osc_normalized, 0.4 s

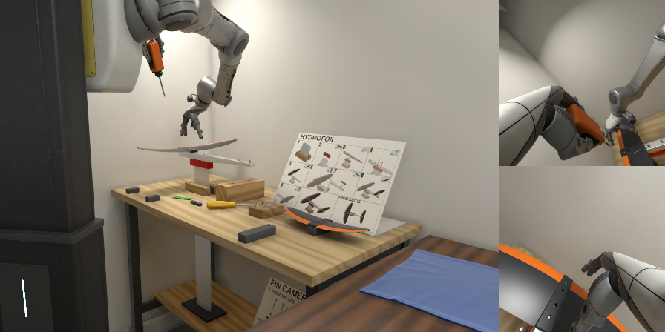R 810 -58 234, 3 2 -100, 66 75 3, 104, tips 8 -13 132, 26 115 134, 7 115 134, -12 48 93. L 634 30 551, 39 -9 -92, -82 42 -39, 36, tips 14 -24 134, 25 -76 135, 7 -77 136, -11 -67 130. Base. Camera -829 -554 391, 97 14 -17, 15 -99 0

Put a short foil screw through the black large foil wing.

[-0.011, -0.014, -0.001, 0.001, 0.000, -0.007, -1.00, 0.003, 0.019, 0.003, 0.001, -0.012, 0.004, 0.000, -0.012, 0.003, 0.005, 0.002, -0.054, 0.000, 0.000, 0.000, 0.000, 0.000, 0.000, 0.60, 0.000, 0.000, 0.000, 0.000, 0.000, 0.000, 0.000, 0.000, 0.000, -0.003, -0.021, 0.004, 0.000, 0.000, 0.000]
